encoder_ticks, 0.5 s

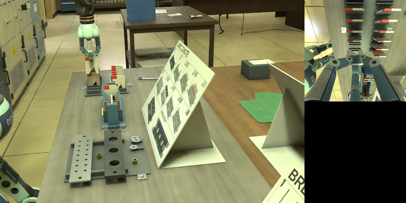R joints -33 20 109 -6 44 67, 379 245 156, 1 0 -100, 87 -50 1, 0, tips 0 -7 146, 6 2 145, -10 6 146. Torso joints 283. Base. Camera 448 -1238 530, 12 92 -37, 99 -14 -3
1678,2277,3293,1976,2547,2809,0,0,-7,146,6,2,145,-10,6,146,283,0,0,2048

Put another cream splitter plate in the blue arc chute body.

1816,2207,3284,2005,2619,2648,14,0,10,135,-17,-10,128,14,-7,129,283,0,0,2048
